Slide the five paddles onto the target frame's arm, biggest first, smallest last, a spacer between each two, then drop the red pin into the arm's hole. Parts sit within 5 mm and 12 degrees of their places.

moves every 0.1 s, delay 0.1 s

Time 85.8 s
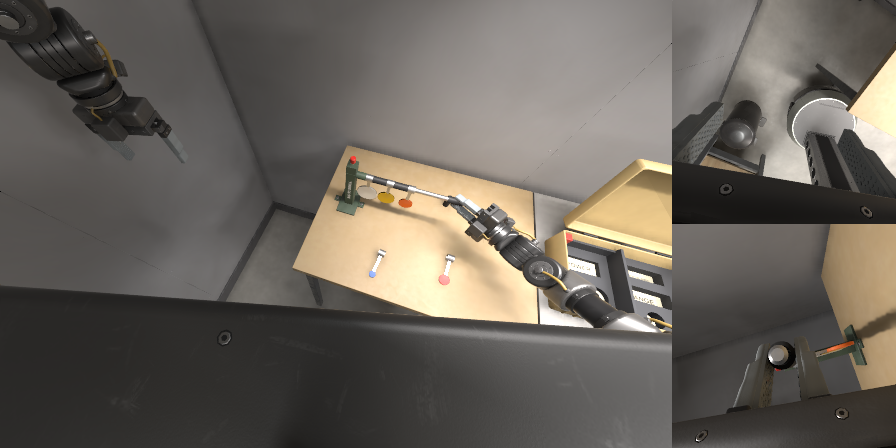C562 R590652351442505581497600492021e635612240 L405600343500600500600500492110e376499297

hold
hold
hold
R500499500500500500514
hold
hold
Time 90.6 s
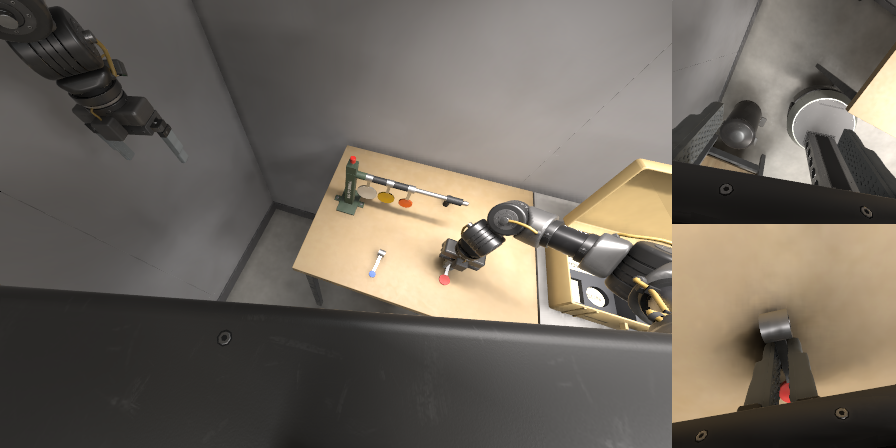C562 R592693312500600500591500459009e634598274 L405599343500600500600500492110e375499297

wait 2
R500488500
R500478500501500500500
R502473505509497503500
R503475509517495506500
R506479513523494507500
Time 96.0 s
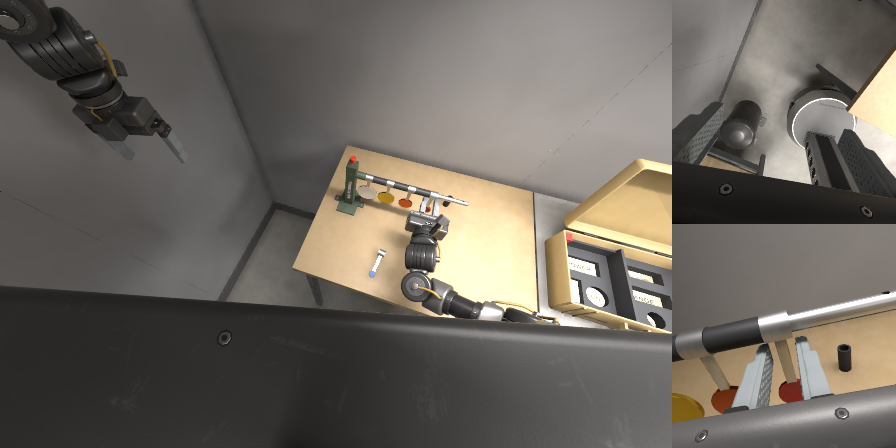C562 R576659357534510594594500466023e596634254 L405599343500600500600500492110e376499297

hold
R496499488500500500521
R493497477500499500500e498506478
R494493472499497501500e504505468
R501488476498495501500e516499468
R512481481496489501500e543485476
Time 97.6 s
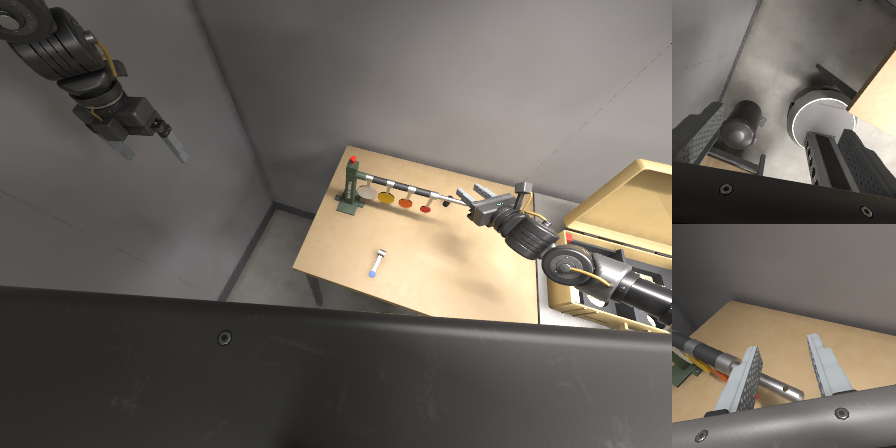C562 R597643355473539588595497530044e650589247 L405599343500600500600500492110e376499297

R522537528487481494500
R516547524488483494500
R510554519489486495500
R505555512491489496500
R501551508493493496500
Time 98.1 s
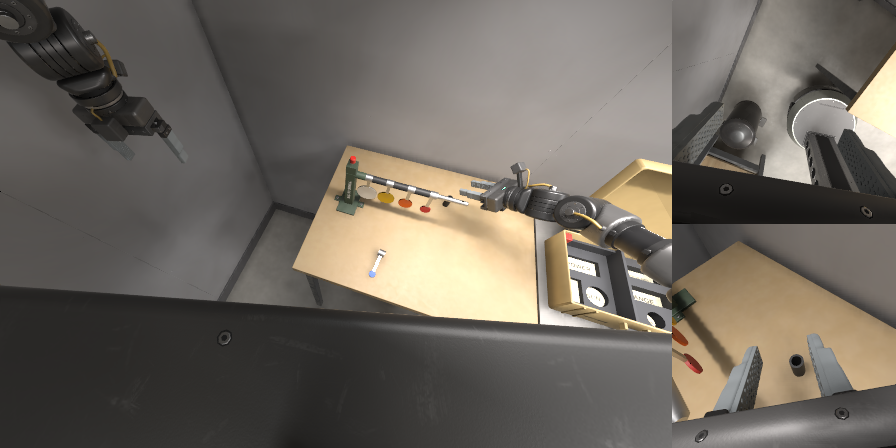C562 R607662368452558566581499559044e643589266 L405599343500600500600500492110e375499297

R500535504496497497500
R499519502498499498500
R500506501
R500502500
hold
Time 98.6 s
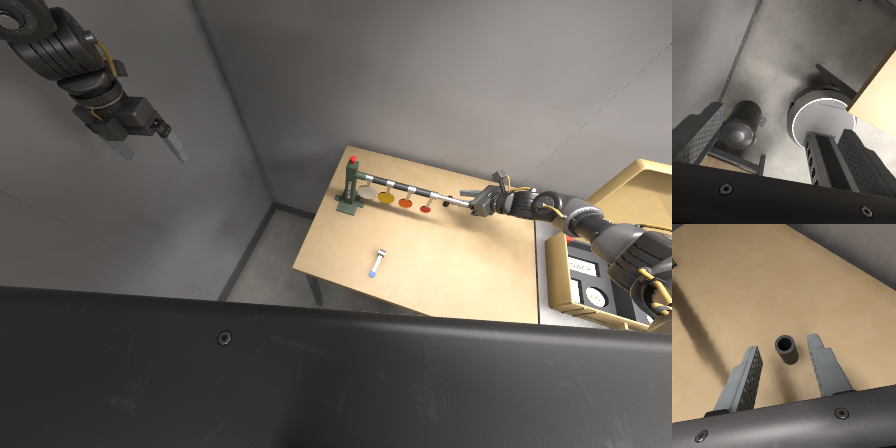C562 R607677370450564558576500565044e634595277 L405599343500600500600500492110e376499297

hold
hold
R497508503
R494516506
R491521508
R493520509
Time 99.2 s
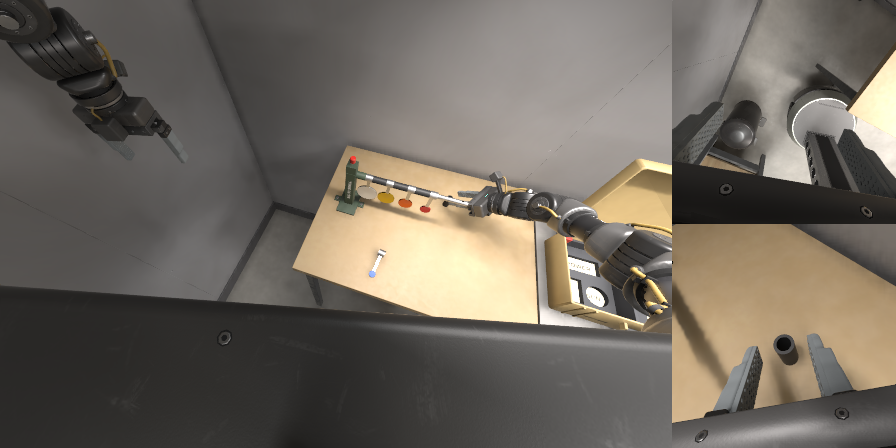C562 R606681371450564558576500565044e631597279 L405599343500600500600500492110e375499297

R494517507
R495512505
R498506502
hold
R501500500
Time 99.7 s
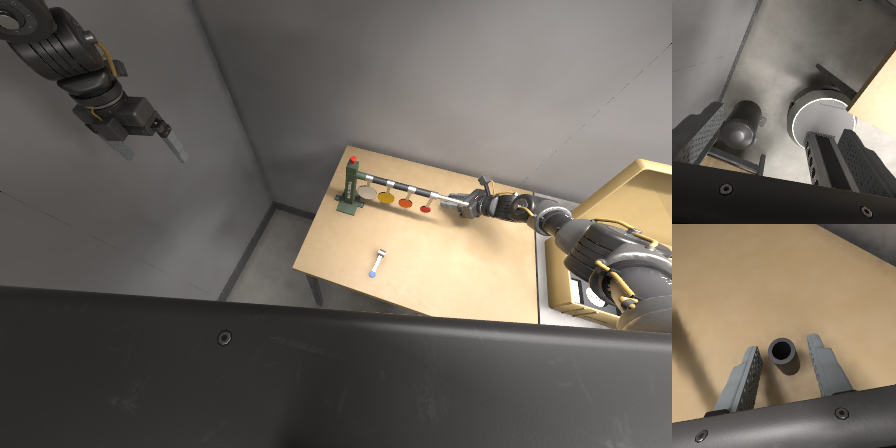C562 R603688374450564558576500565044e623602285 L405600343500600500600500492110e376499297

R500500500500500500460
R500500500500500500460
R500500500500500500460
R500500500500500500460
hold
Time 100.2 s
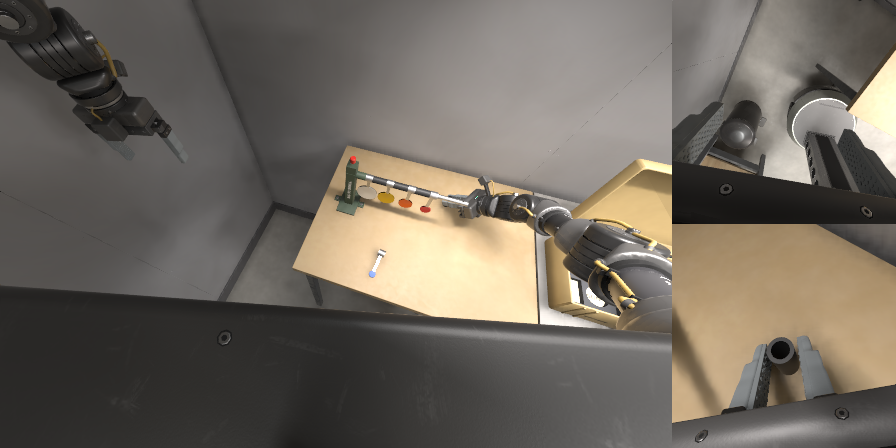C562 R603688374450564558576500565021e622602285 L405600343500600500600500492110e376499297

hold
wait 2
R500491500
R501482500499501501500
R503474499497505505500
R505473497494510511500
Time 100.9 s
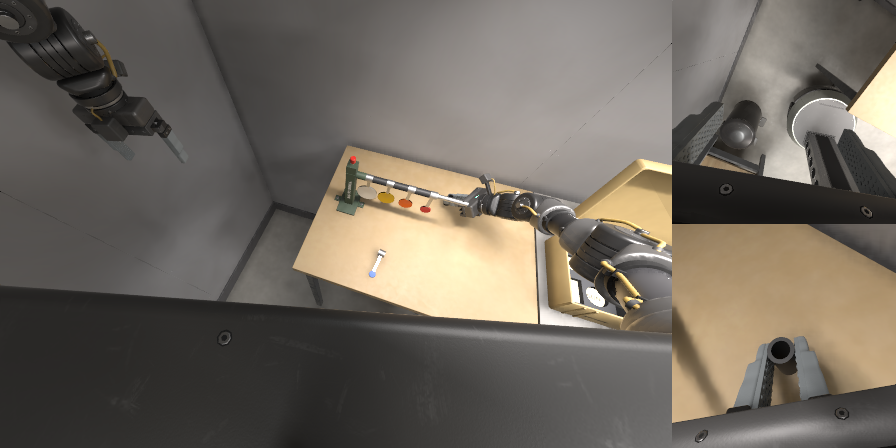C562 R603685374451564558577501564021e625600283 L405600343500600500600500492110e376499297

R507476494491516517500
R507481490489519521500
R507484487488520522500
R507484484488520523500
R506485481488520523500
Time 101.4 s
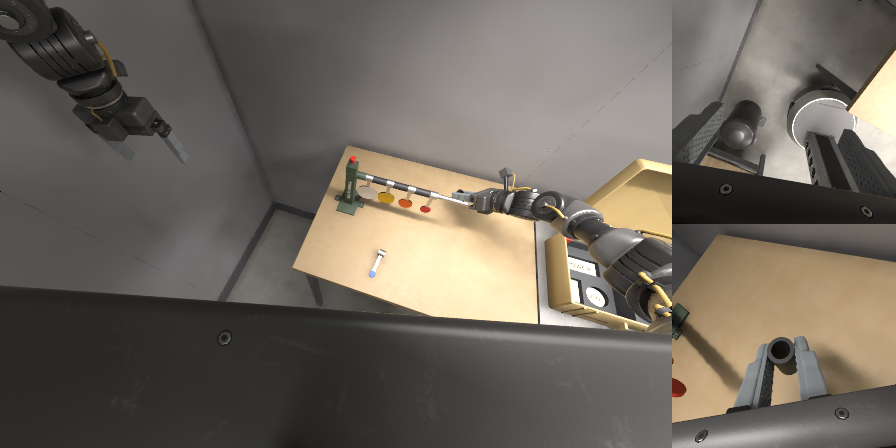C562 R606674371449559562586532540021e634598274 L405599343500600500600500492110e375499297

R505485480488520523500
R505484479488520523500
R505484478487520523500
R504485478487520523500
R503485479488519523500
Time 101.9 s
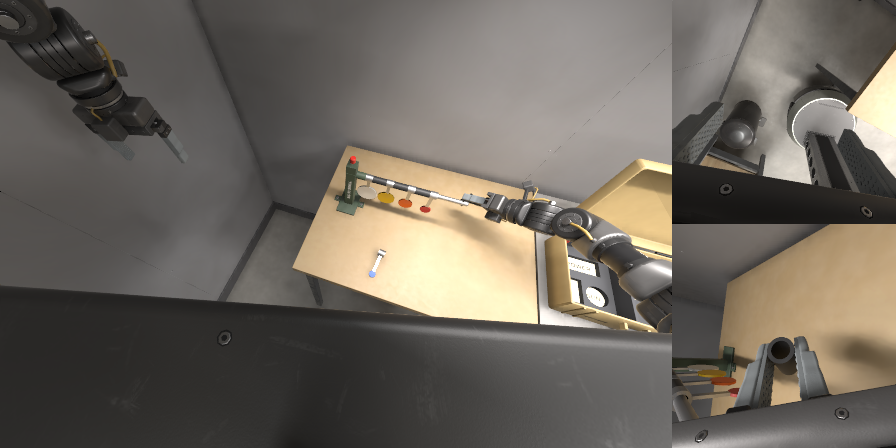C562 R609666361450553568573568501021e641599257 L405599343500600500600500492110e375499297

R503485478488519523500
R503485478488519523500
R503485480488520524500
R502486481489520524500
R500488483489519524500
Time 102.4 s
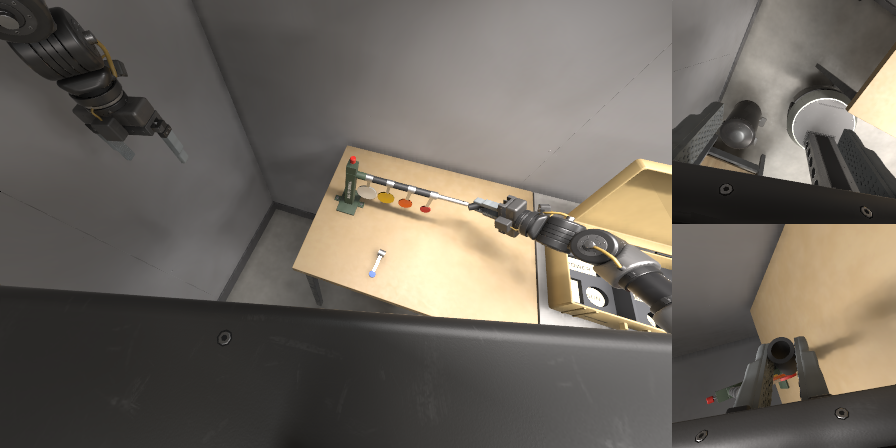C562 R611659351453549574536587465021e646597242 L405599343500600500600500492110e375499297

R500489486490519524500
R498491491491517521500
R495494495492515518500
R492496500495510513500
R491499502497506507500
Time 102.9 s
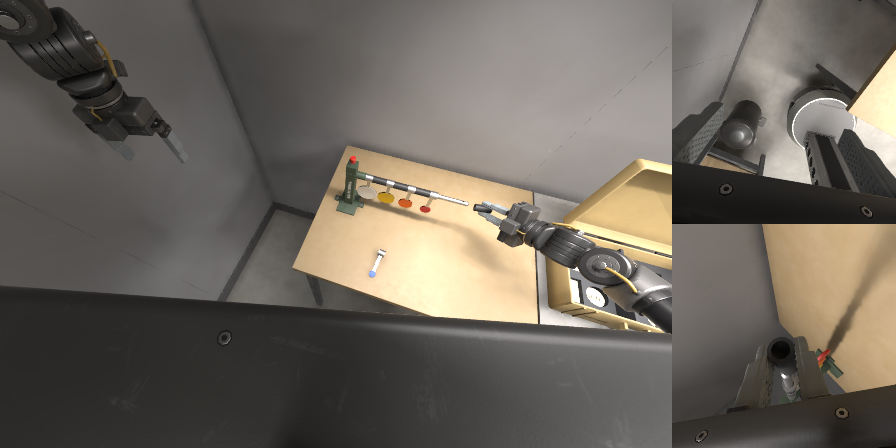C562 R610654345459545580489584447021e646597232 L405599343500600500600500492110e375499297

hold
R497500501500501501500
hold
R500500500
hold
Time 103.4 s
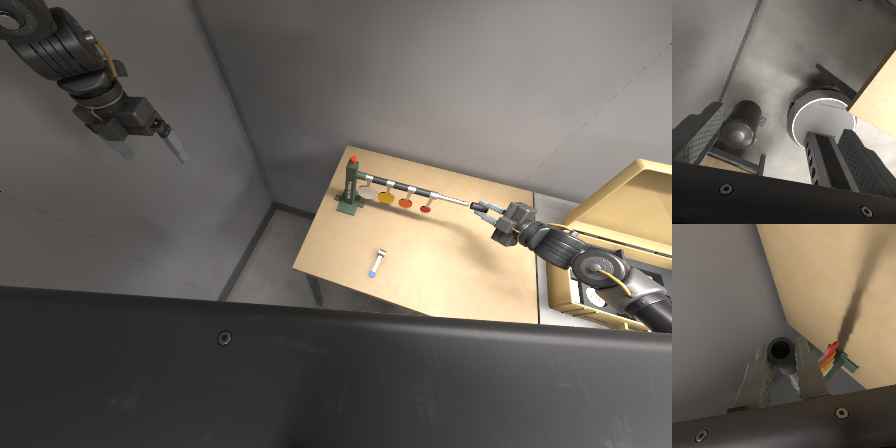C562 R607654345460544581480582446021e645599231 L405599343500600500600500492110e376499297

R498500501
R493500502
R489500503
R488499504
R486499505
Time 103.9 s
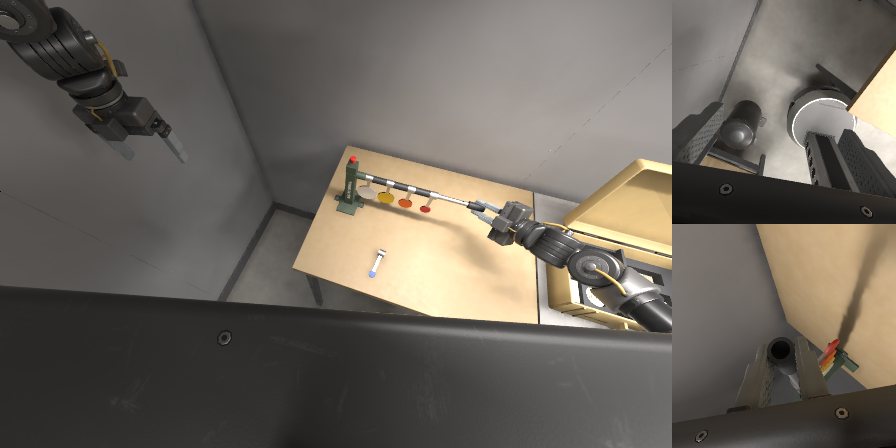C562 R605654346461544581481582446021e644600232 L405599343500600500600500492110e375499297

R483499506
R479500507
R475500509
R474500509
R479500507
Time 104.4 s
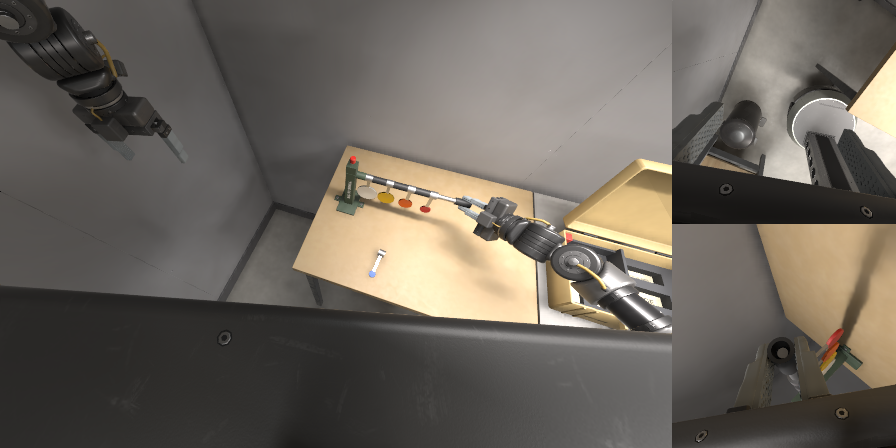C562 R595653350460544581481582446021e641605235 L405599343500600500600500492110e375499297

R486500504
hold
hold
hold
hold
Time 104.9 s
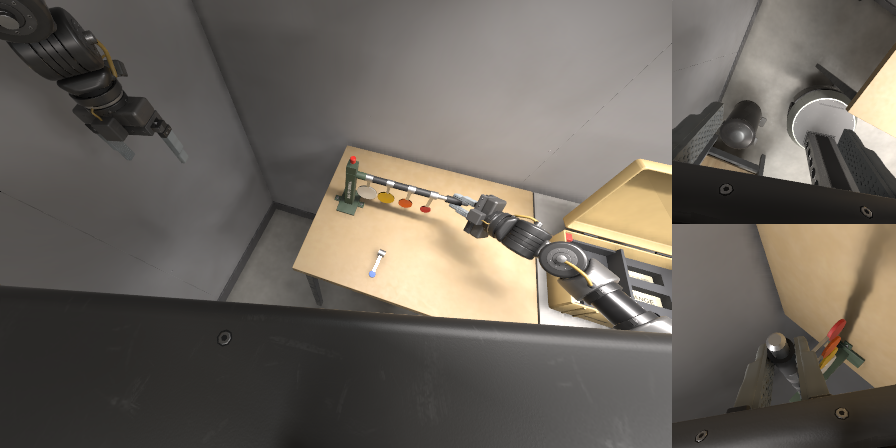C562 R590653351460544581481582446021e638608237 L405599343500600500600500492110e375499297

R500500500499500500514
hold
R500499500500500500500
hold
hold
R500500500
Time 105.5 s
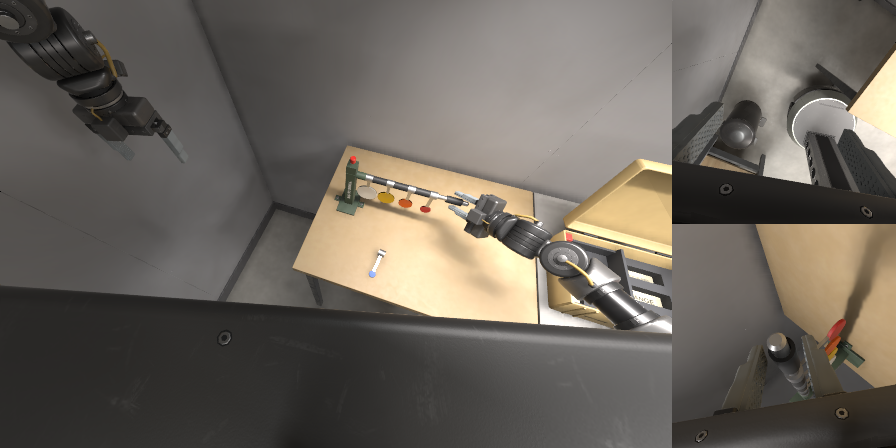C562 R590653351460544581481582446035e638608237 L405599343500600500600500492110e376499297

hold
hold
R500494490
R500487480500500499500
R498485474502499495500
R496488475504497489500
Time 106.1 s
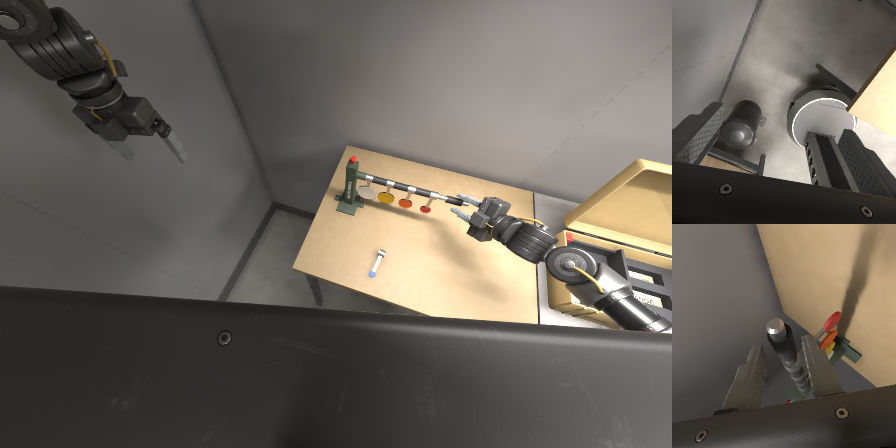C562 R590650346461544581482582446035e640606234 L405600343500600500600500492110e375499297

R488498478506495480500
R479509482506494473500
R468519483503493469500
R461523481500493468500
R457525480496493469500
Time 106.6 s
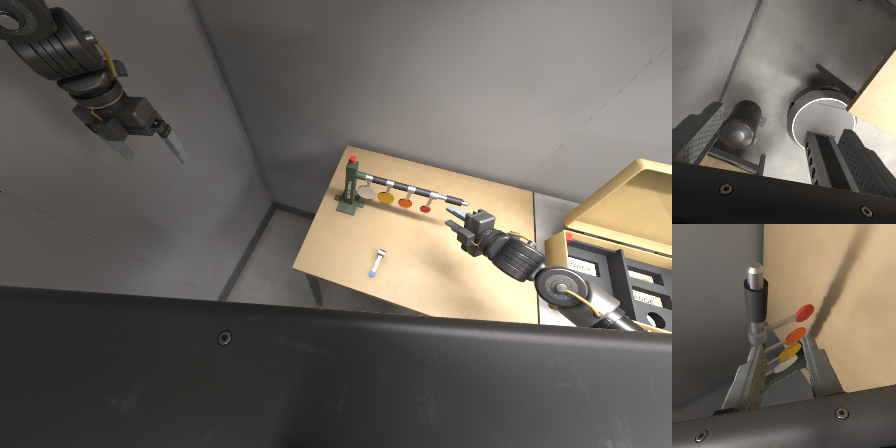C562 R581653336473552581520585452035e639607228 L405599343500600500600500492110e375499297

R454528477492493470500
R452528477487492473500
R452529477483491475500
R453527479480489478500
R455527480477488481500
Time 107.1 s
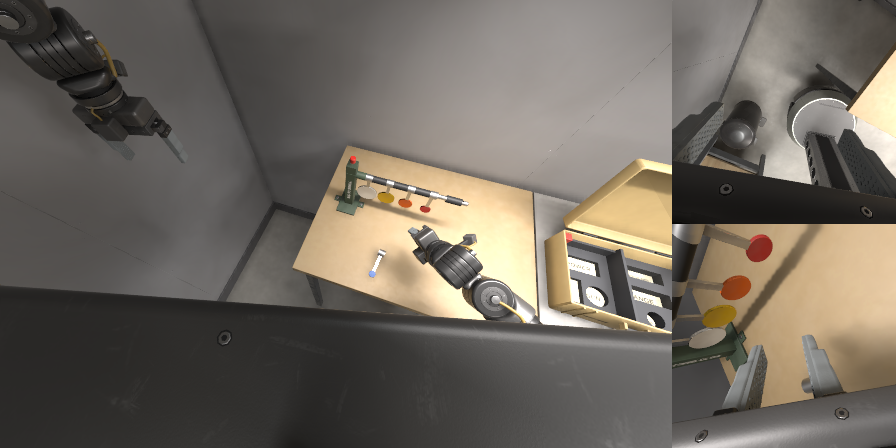C562 R558667326492575566562556445035e618627232 L405599343500600500600500492110e376499297

R461522483477489485500
R469519485477490488500
R473517486474489491500
R475516488472488494500
R480515491473488497500
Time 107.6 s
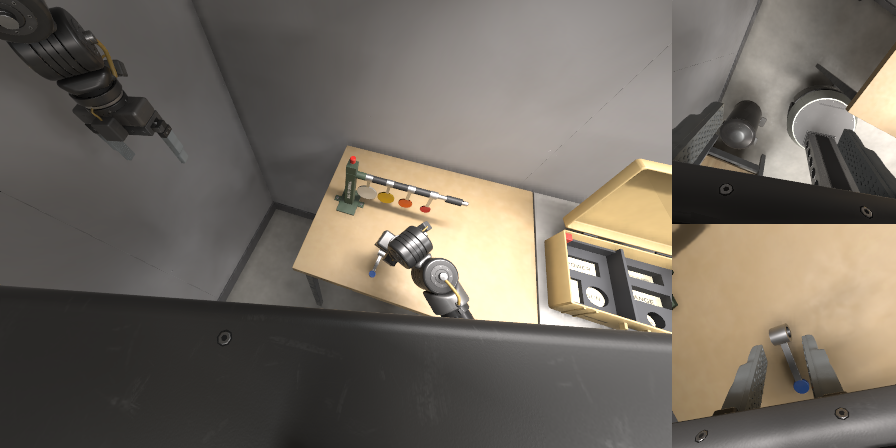C562 R541677319500596529581517444035e580641235 L405599343500600500600500492110e376499297

R488515496476490498500
R495514499484493500500
R499512499491497500500
R501507498497499500500
R501503499
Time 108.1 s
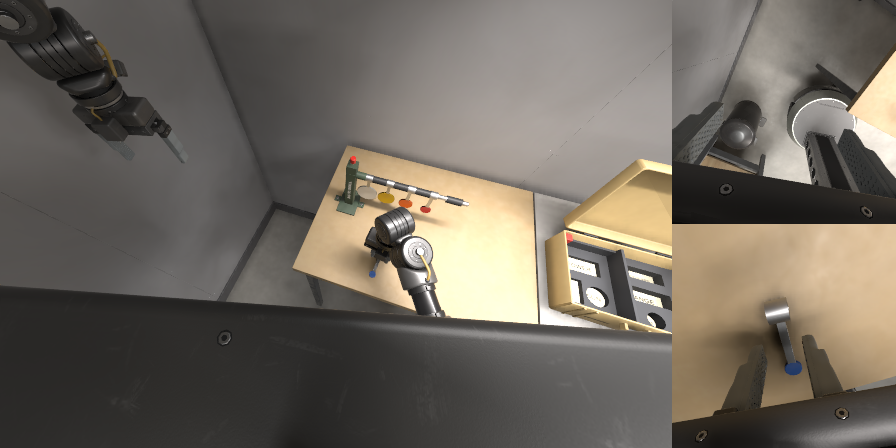C562 R536684317500600500588500453035e556641242 L405600343500600500600500492110e376499297

hold
hold
hold
hold
R500506500
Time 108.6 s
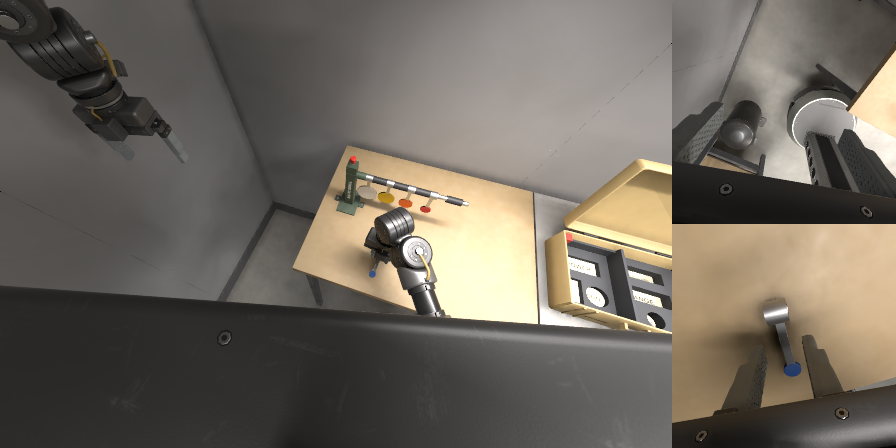C562 R536684317500600500588500453035e557641243 L405600343500600500600500492110e376499297

R500513500
R500518501
R501518501
R500515501
R500510500500499500500
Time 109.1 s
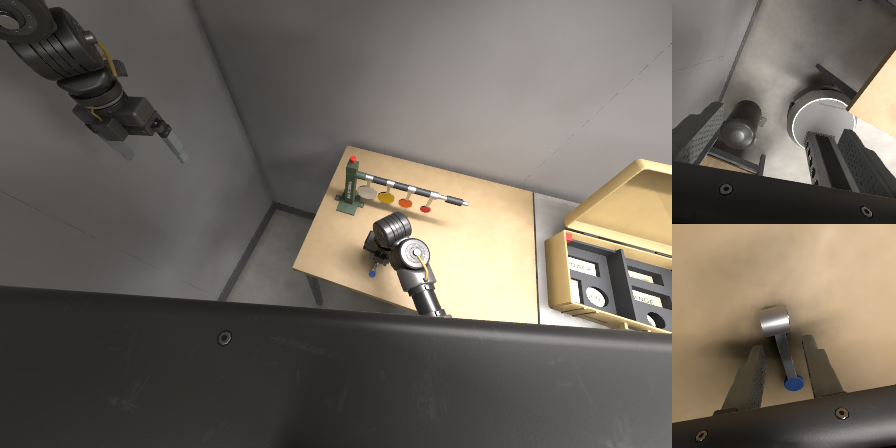C562 R536691317500600500588500453035e558642243 L405600343500600500600500492110e376499297

R500505499
hold
hold
R500500500500500500465
hold
hold
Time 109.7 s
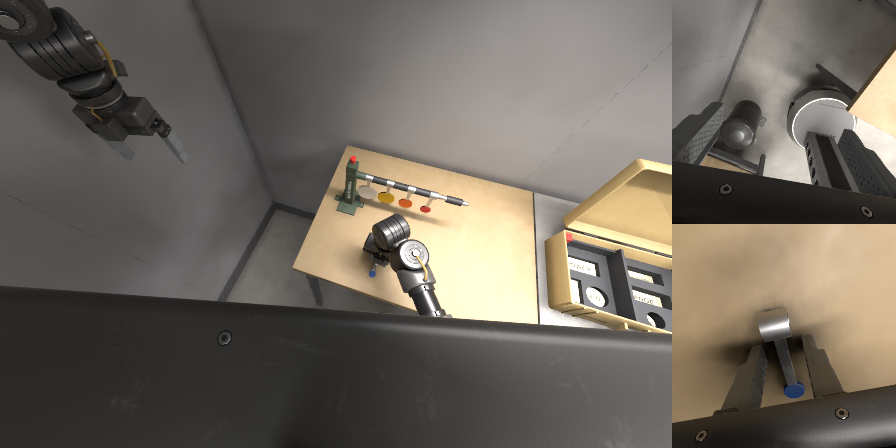C562 R536693317500600500589500454035e559642243 L405599343500600500600500492110e376499297

hold
hold
hold
hold
hold
R500489500
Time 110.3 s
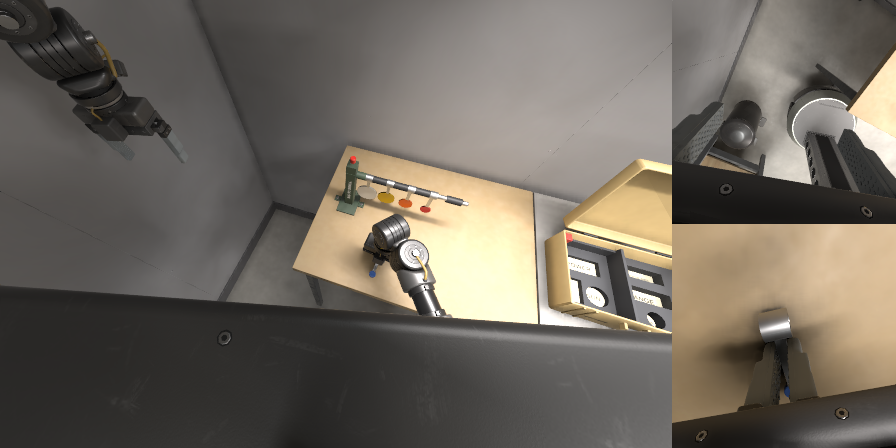C562 R536693317500600500589500454009e559642243 L405599343500600500600500492110e376499297

R501479500501500500500
R507475501503500500500
R516479501507499499500e513502491
R535480505513498497500
R552480510519496495500
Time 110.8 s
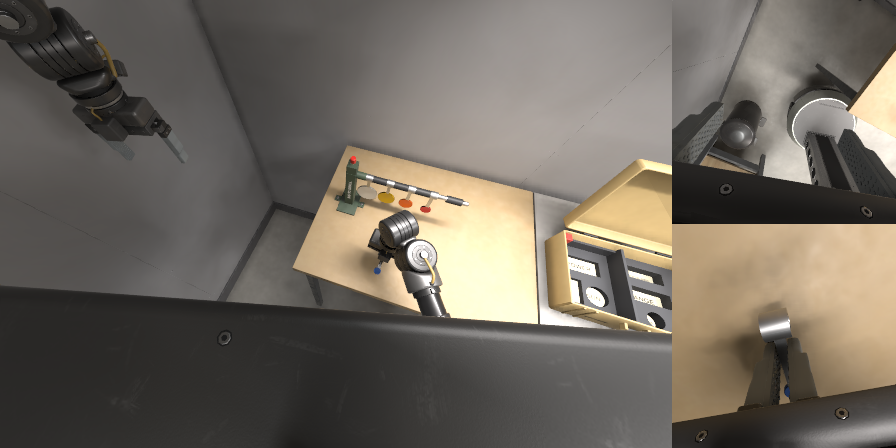C562 R540684317501600506589502455009e560642241 L405600343500600500600500492110e376499297

R564480515521496494500
R567481519522497493500
R567481522522497493500
R565481524521497492500
R560482523520498493500
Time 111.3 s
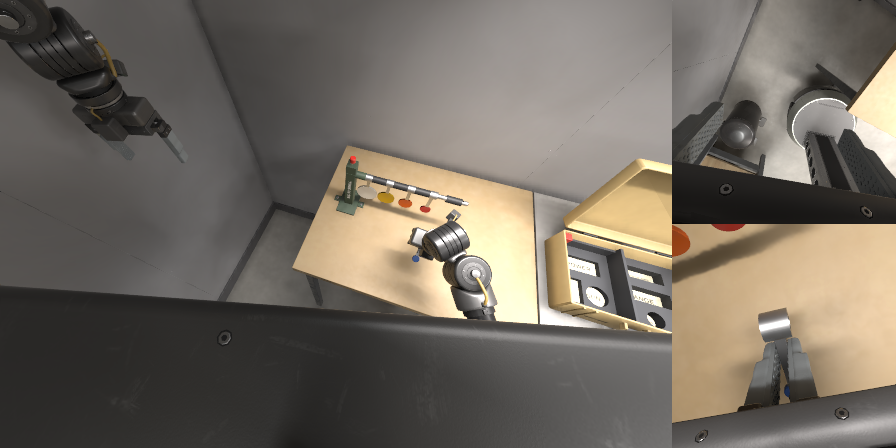C562 R571674326510591541592507462009e582641231 L405599343500600500600500492110e375499297

R557482522519499493500e581470497
R554482521518499492500e576464499
R554481522519499491500e562465500
R549480522519499490500e542473499
R542479520519499489500e522485497
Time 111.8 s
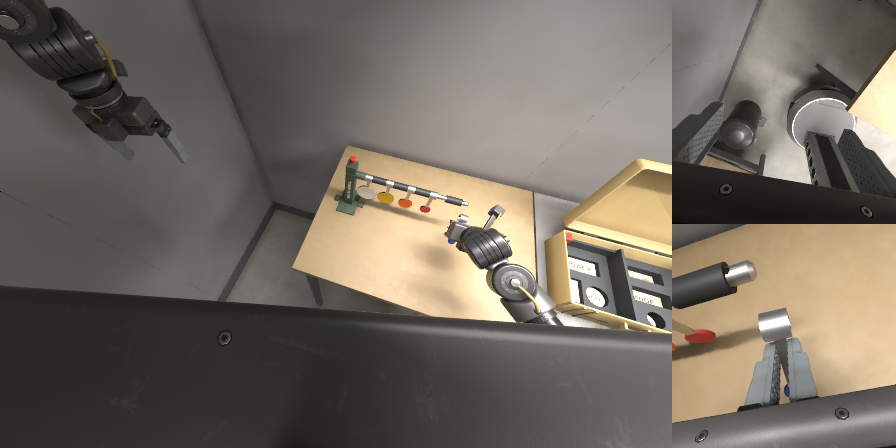C562 R598665337521571567594505466009e617627229 L405599343500600500600500492110e375499297

R523484515515500491500e503498499
R506490509510501493500e491506501
R493496506505501496500e485511504
R489498504
R491499503501500499500
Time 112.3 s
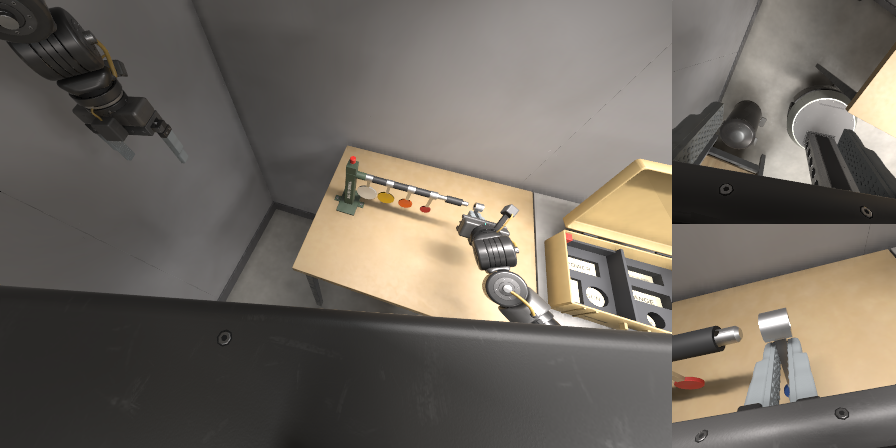C562 R605660342528554579594500466009e620625229 L405599343500600500600500492110e375499297

hold
hold
hold
R495501501
R490501503
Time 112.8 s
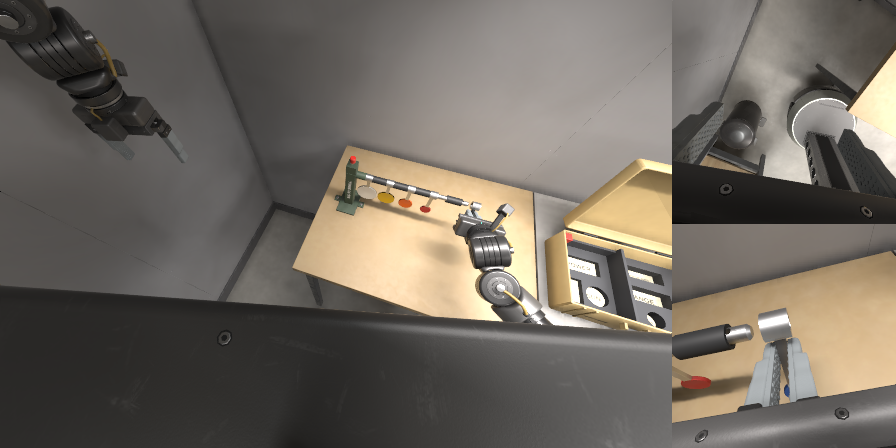C562 R604659343529553580594500466009e617627230 L405599343500600500600500492110e375499297

R487500504
R488499505501500500500
R488500506505500499500
R489500507511500496500
R490501508515500495500
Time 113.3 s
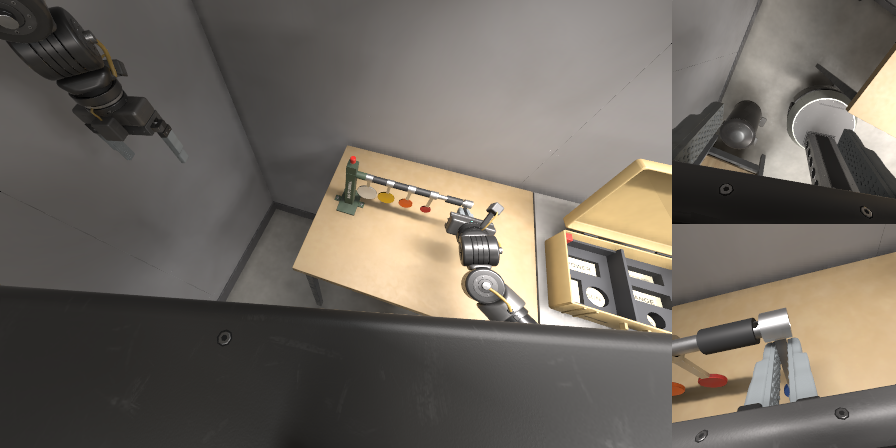C562 R598660345529550582594500466009e612630232 L405599343500600500600500492110e376499297

R491500508517500494500
R491500508518500494500
R490500508518500494500
R491499507516500494500
R493499505512500495500
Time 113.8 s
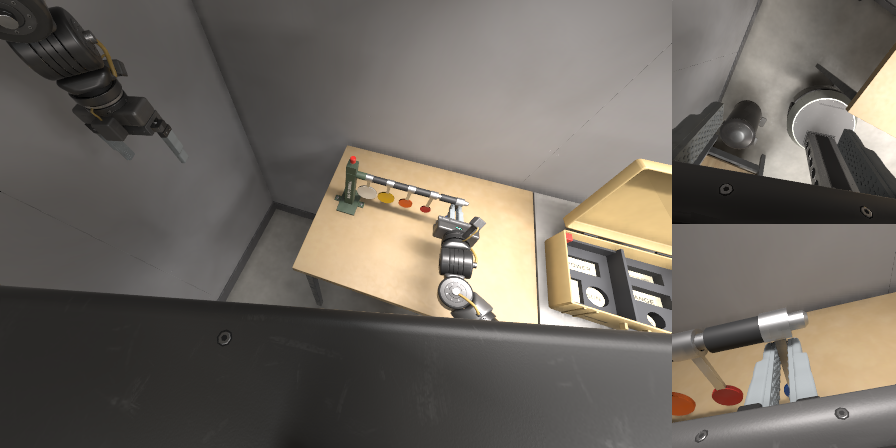C562 R594660349533521592594500466009e602635232 L405599343500600500600500492110e376499297

R496499503507500497500
hold
hold
hold
R500500500500500500514
hold
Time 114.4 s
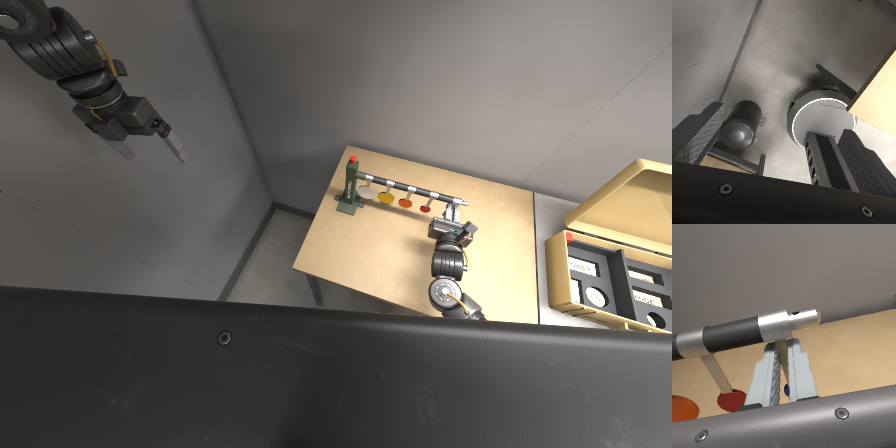C562 R592659351533512594594500466009e598637233 L405599343500600500600500492110e375499297

hold
hold
hold
hold
hold
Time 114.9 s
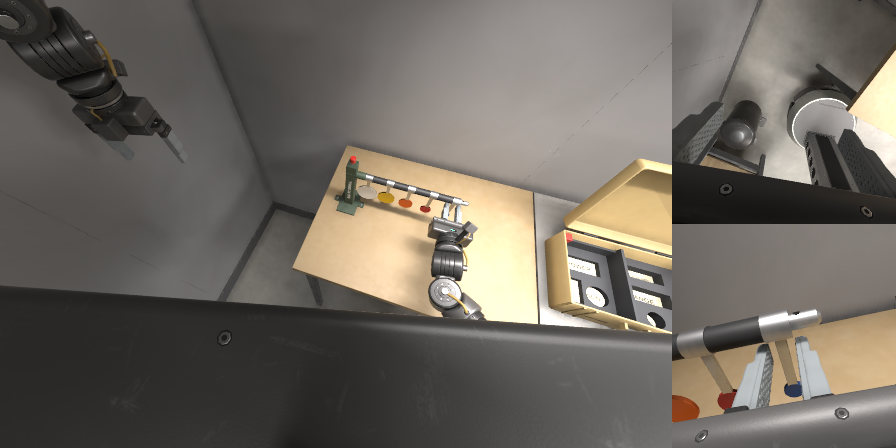C562 R592659351533512594594500466023e598637233 L405599343500600500600500492110e375499297

hold
R497499488500500500517
R492496477500500501500
R487491468499498506500
R484484468499495513500
R481478471497492522500
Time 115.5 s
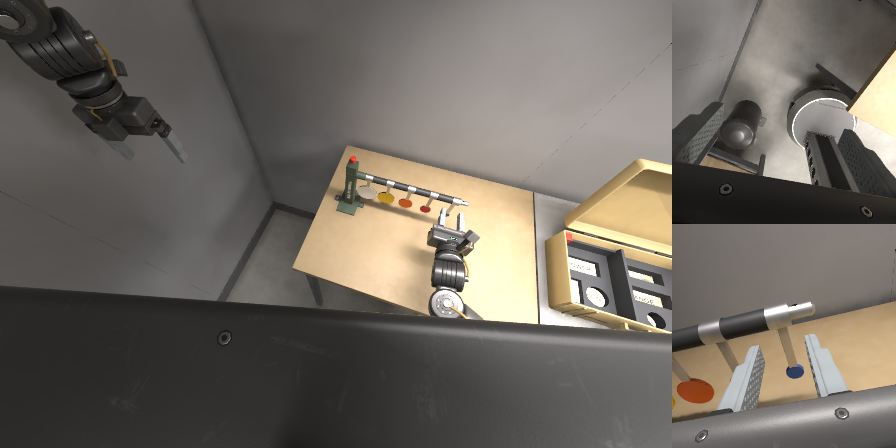C562 R588657342531514594595504468040e598637227 L405599343500600500600500492110e376499297

R479474477495491529500
R478474484492491532500
R478476490491493532500
R477477495490494532500
R477478499489496532500
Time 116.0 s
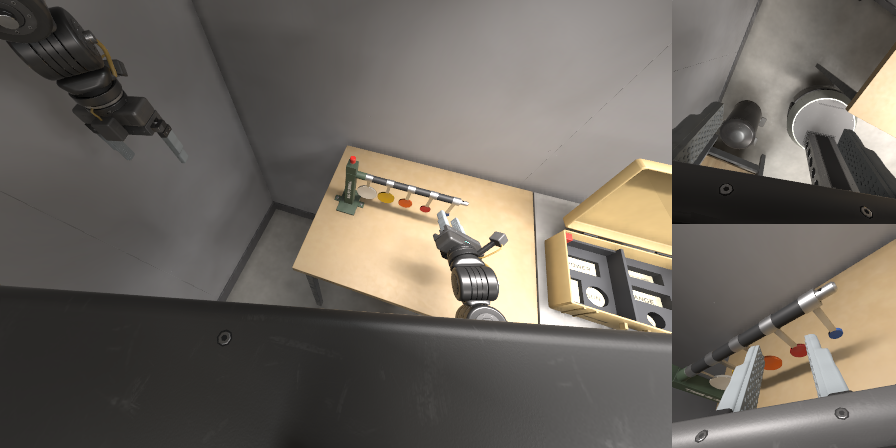C562 R577645333506534594585547477040e612629218 L405599343500600500600500492110e375499297

R478482502487497530500
R480484504487499527500
R482487506487500524500
R483489507488501521500
R485491507489502518500
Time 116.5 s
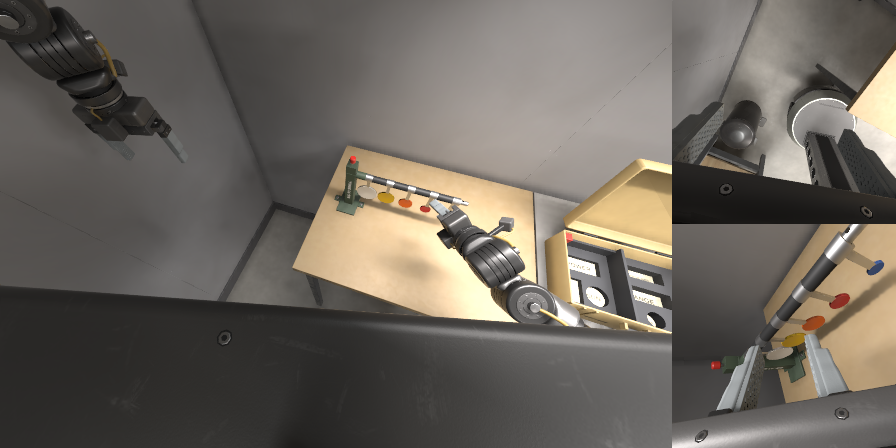C562 R567637334484550585556576466040e631617232 L405599343500600500600500492110e375499297

R485492508489502516500
R485492509488503515500
R486493510488503515500
R486494511487504515500
R484494513486505516500
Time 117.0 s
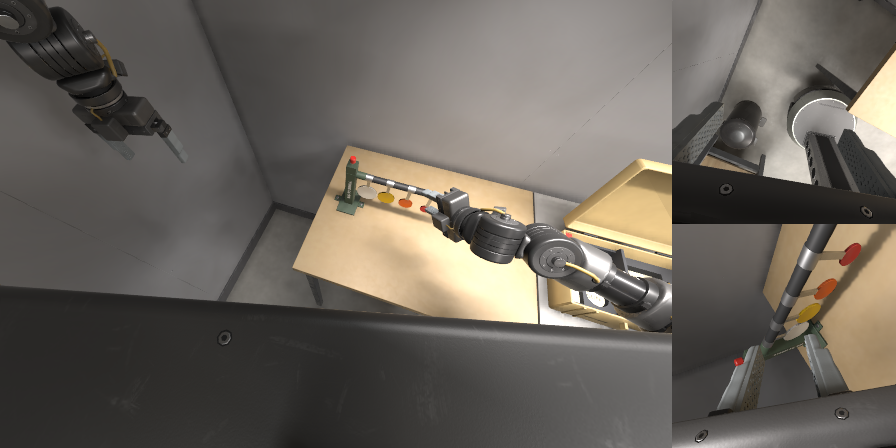C562 R560633338473559576532580450040e641601255 L405599343500600500600500492110e376499297

R481493516484507517500
R477493519481509519500
R473493522479511520500
R471494525477513519500
R468494528475516519500e467482553
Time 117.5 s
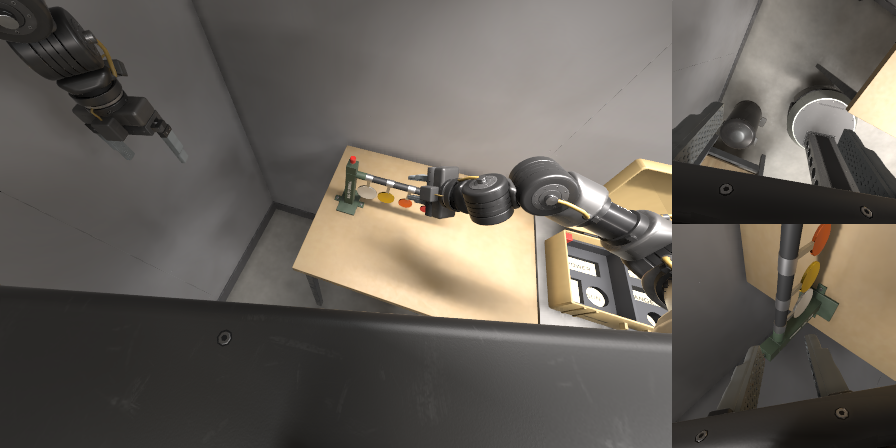C562 R549630347463569562500567426040e636590279 L405599343500600500600500492110e376499297

R466494530475518518500
R464496531475519516500
R462497532476520514500
R460499534476522513500
R459501533478522511500
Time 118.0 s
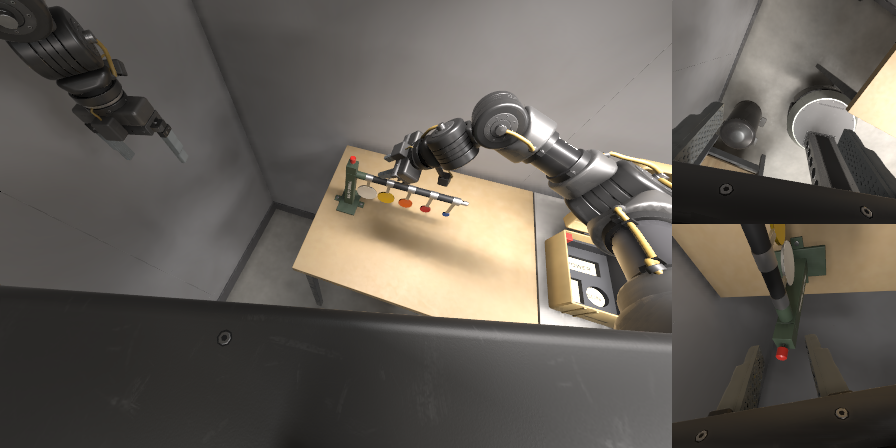C562 R532628362458580543460526412040e617583303 L405599343500600500600500492110e375499297

R463504529482519508500
R470506524487515505500
R482507515493510503500
R492505507
R499503501
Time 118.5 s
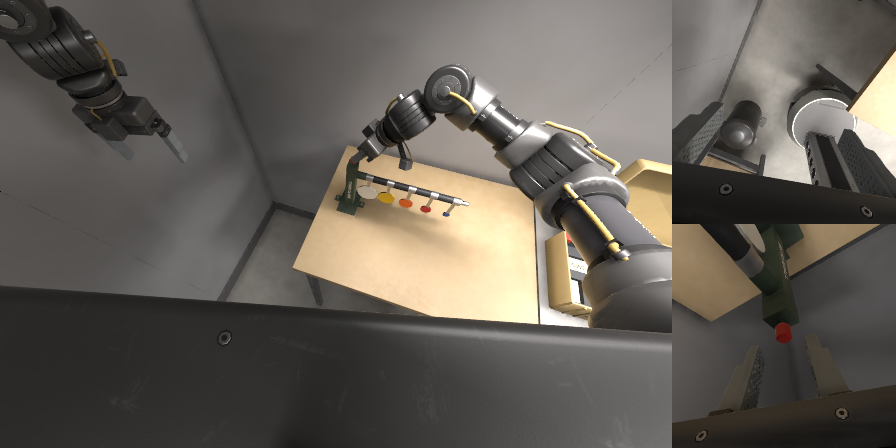C562 R518630374459585534436500423040e595580315 L405599343500600500600500492110e376499297

R500501500500500500500
hold
R500499500
hold
R499503501
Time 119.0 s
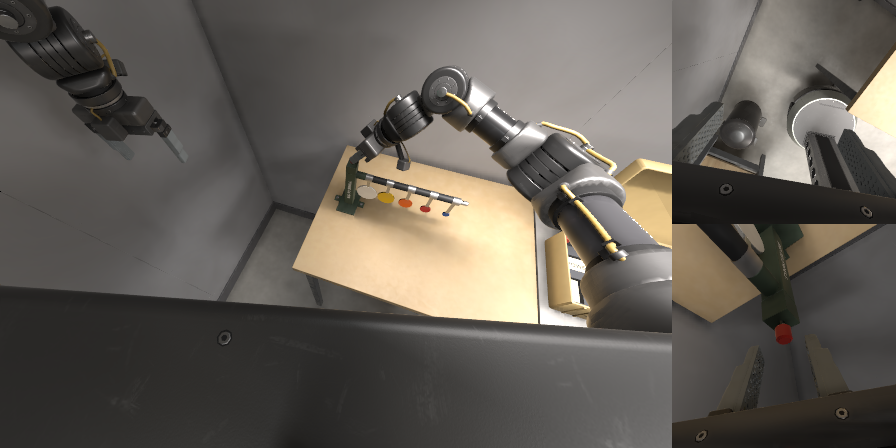C562 R517630374459585534436500423040e594581316 L405599343500600500600500492110e376499297

R496509503
R494514504
R493515506
R493514506
R494511505
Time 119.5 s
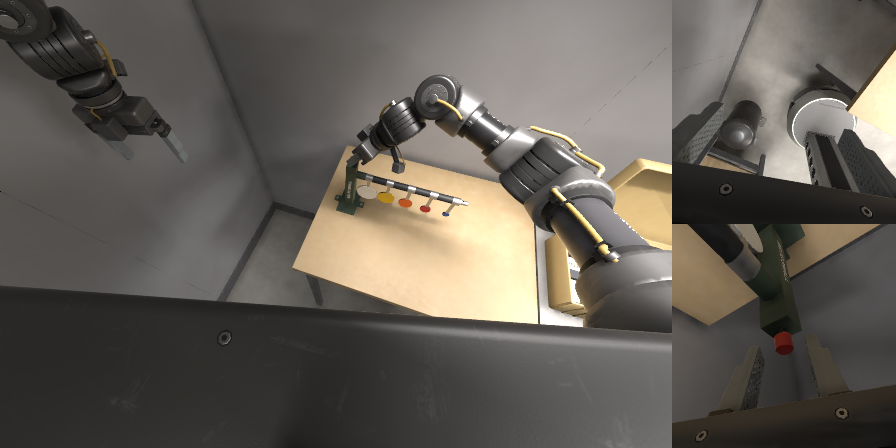C562 R515636376459585534436500423040e591583316 L405599343500600500600500492110e375499297

R497507502
hold
hold
hold
R500500500500500500460
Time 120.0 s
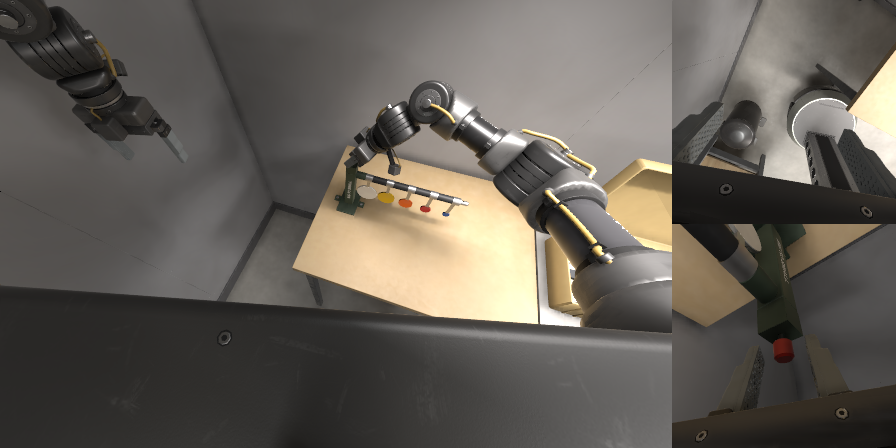C562 R513638377459585534436500423040e589584316 L405599343500600500600500492110e375499297

hold
hold
hold
hold
hold
hold
